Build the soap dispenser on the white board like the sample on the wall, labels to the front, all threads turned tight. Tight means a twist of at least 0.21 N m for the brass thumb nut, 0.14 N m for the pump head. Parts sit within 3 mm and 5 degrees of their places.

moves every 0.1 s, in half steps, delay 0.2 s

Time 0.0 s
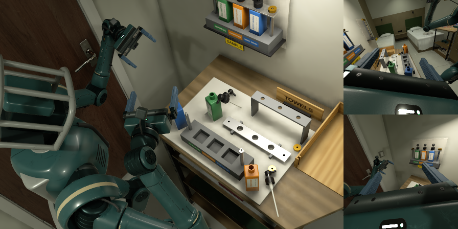C553 R449673397510506599599491491110e472731308 L427717480566506425430540441109e357767481

hold
B500499501
B501496503
B502491506
B504486509
B505482511
B506478514
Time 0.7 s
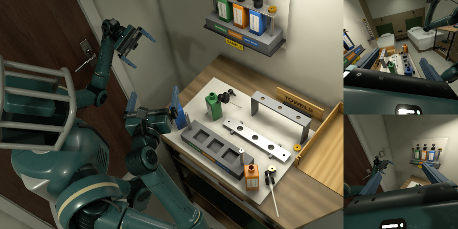C553 R450673396509506599599491492110e473731308 L427717480567506426430540440109e357767479

B507475517
B508472519
B508469520
B509466522
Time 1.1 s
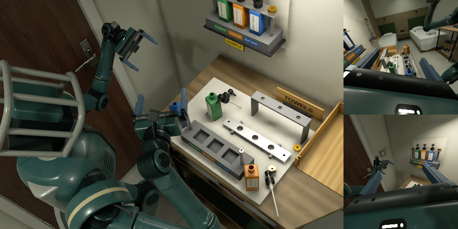C553 R456673393505506600599491496110e483731306 L430717476570506429433540438109e360767473

B510464523
B510463524
B510463525
B510463525
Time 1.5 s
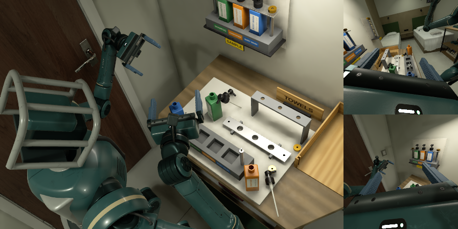C553 R465673389498506600600491502110e498731303 L434717469574506433437540433109e364767462

B510463524
B510464523
B510465523
B510466522
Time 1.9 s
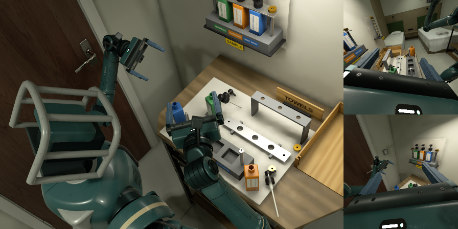C553 R476673385491506599599491510110e515731302 L439717463579506439442540429109e370767450

B509469521
B507472519
B506476516
B506479513
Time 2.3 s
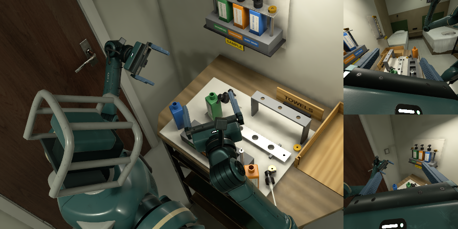C553 R486673383484506599598491516110e530731302 L444717458583506445447540425109e376767441

B505483511
B503487509
B502492506
B501496502
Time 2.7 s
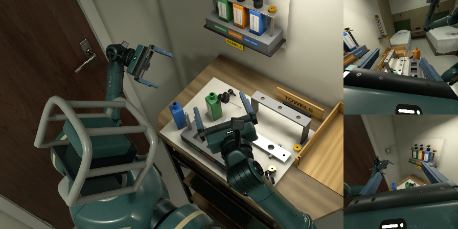C553 R493673381480506598597491520110e540731303 L447717455585506448450540423109e380767434

hold
hold
hold
R501512513499496496500
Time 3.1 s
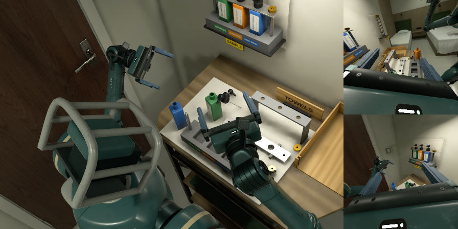C553 R494673381479506598597491521110e542731303 L448717454586506449451540422109e381767433

R504528528496492493460
R505550548491484485460
R505568565488478481460
R507578574489476479460
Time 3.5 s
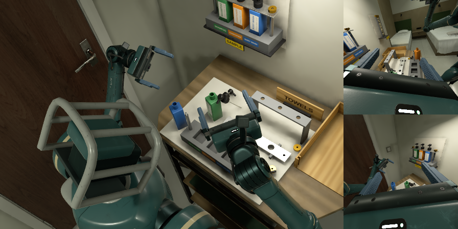C553 R494676384476508597596488524106e542733304 L448717454586506449451540422109e381767433

R507580574489476477460
R507580572487476476465
R507580572488476474500
R509580574488474474500
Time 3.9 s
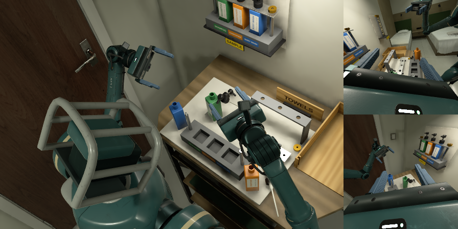C553 R496691399463521590588477542070e539740310 L448717454586506449451540422109e381767433

R509580574488474474500
R509578572487476476500
R511578573486476474500
R513576571488476474500
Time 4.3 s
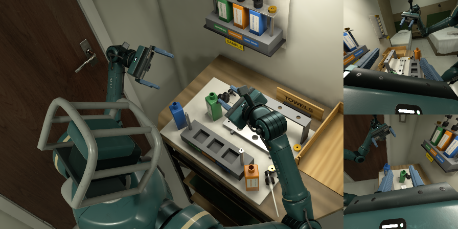C553 R497708415452537579573467560044e536742320 L448717454586506449451540422109e381767433

R512578571487476476500
R512580571487476476500
R512578569487476476500
R509578566489478477500
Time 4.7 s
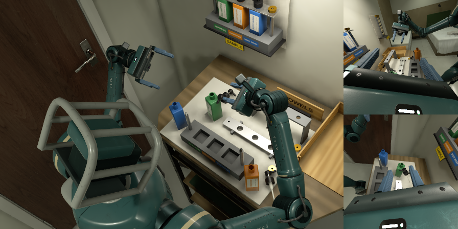C553 R500726431446553565554462575044e533739333 L448717454586506449451540422109e381767433

R505578563491480479500
R502570552492484482500
R498562543493488486500
R495546528498494491500
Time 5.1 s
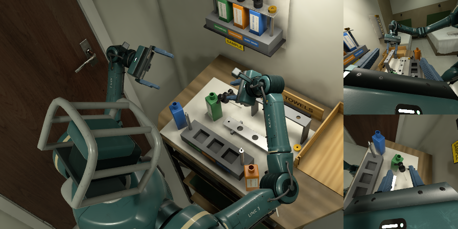C553 R501743445446567550533462586044e526734348 L448717454586506449451540422109e381767433

R496530517499498496500
R498518508
R497510503
R498504501
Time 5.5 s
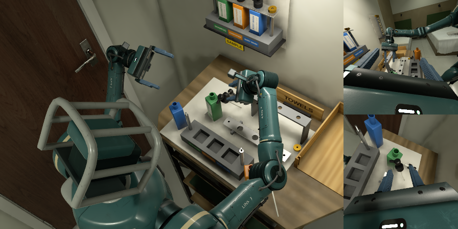C553 R500753452447572545525463589044e520732355 L448717454586506449451540422109e381767433

hold
R500500500
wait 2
R495508503
R490518508
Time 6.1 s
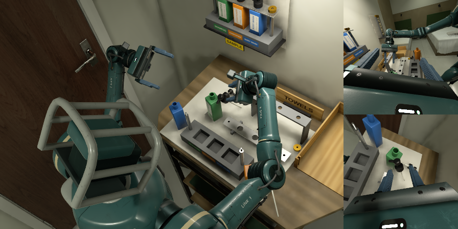C553 R500755453448573545525463589044e519733356 L448717454586506449451540422109e381767433

R482536514499500498500
R477548517
R477552517499498498500
R480546516499498498493
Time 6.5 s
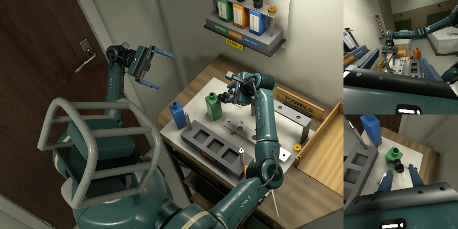C553 R498758454448573544525463590044e518734357 L448717454586506449451540422109e381767433

R487532511500500500500
R494520507
R498508501
R498502500
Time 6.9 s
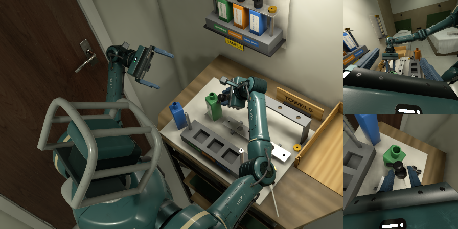C553 R494768458449574543524464590037e513737360 L448717454586506449451540422109e381767433

R500500500
hold
R500500500500500500487
hold
hold
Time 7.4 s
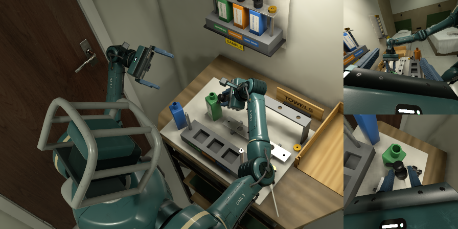C553 R493769458448574544524463590037e513737360 L448717454586506449451540422109e381767433

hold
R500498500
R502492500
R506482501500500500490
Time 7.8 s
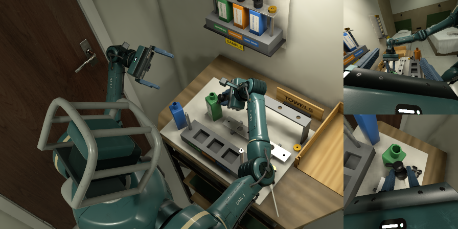C553 R493769458448574544524463590031e513737360 L448717454586506449451540422109e381767433

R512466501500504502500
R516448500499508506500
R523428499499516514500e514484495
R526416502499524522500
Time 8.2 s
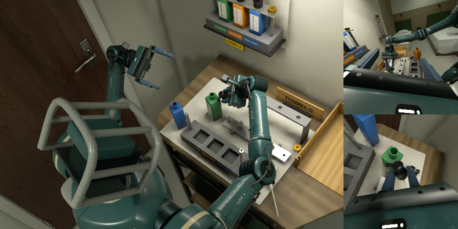C553 R495764458448573544526464590031e514735360 L448717454586506449451540422109e381767433

R532408506500530527500
R539402508499534531500
R549404502499536531500
R557410495499536531500
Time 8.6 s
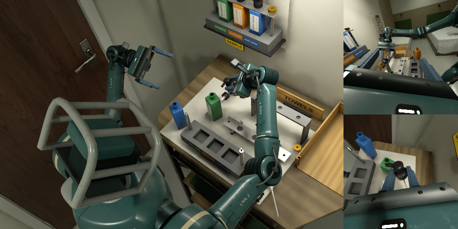C553 R501745459446565554548471583031e517731358 L448717454586506449451540422109e381767433

R565420487499532529500
R571430480500530527500
R574450475500528527500
R573472472498526524500
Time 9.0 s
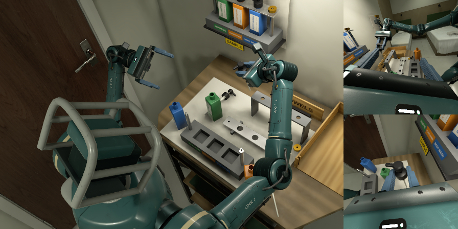C553 R514727457448554566572486568031e523727354 L448717454586506449451540422109e381767433

R557500477500520518500
R537520484499514512500
R520526493499508506500
R507520498
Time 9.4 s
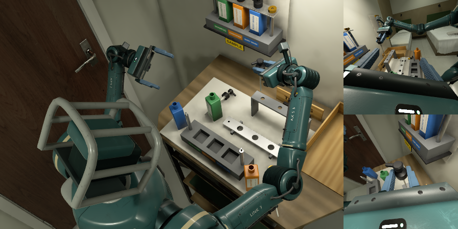C553 R528723451452546575584499555031e529727347 L448717454586506449451540422109e381767433

R500514500
R500510500500500500500
hold
hold
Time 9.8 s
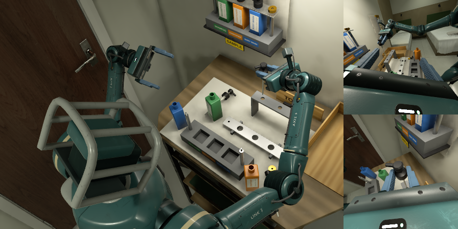C553 R530726451453546576585500553031e529730345 L448717454586506449451540422109e381767433

hold
R500504500
R500508500
R500520500
R500530500
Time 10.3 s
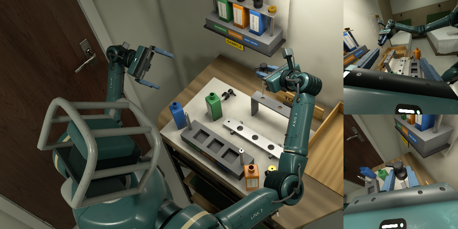C553 R530727451453545576585500553031e529731345 L448717454586506449451540422109e381767433

R500550500500500502500
R500566500
R500578500
R500580500e483544494
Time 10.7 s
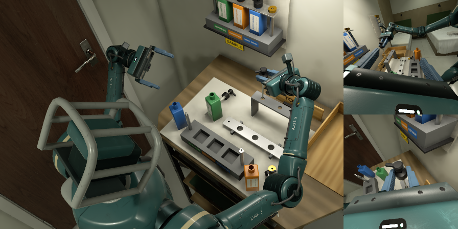C553 R530734451453545576585501553031e529734344 L448717454586506449451540422109e381767433

R500574500
R500564500
R500552500
R498542500
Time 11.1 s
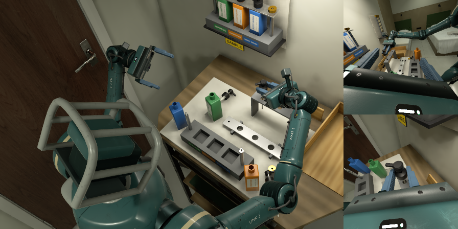C553 R530750451453545576585501553031e526743342 L448717454586506449451540422109e381767433

R498534500
R500526500
R500516500
R500508500
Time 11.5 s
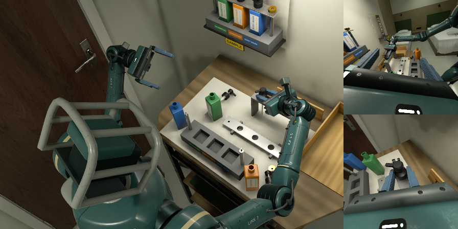C553 R530760451453545576585501553031e524746342 L448717454586506449451540422109e381767433

hold
hold
hold
R500504500498500500511
R500502500
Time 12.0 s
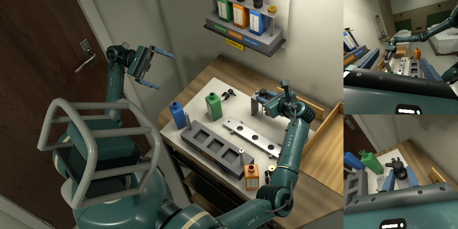C553 R530761451453545576585501552031e524747342 L448717454586506449451540422109e381767433

hold
hold
hold
hold
R506490493
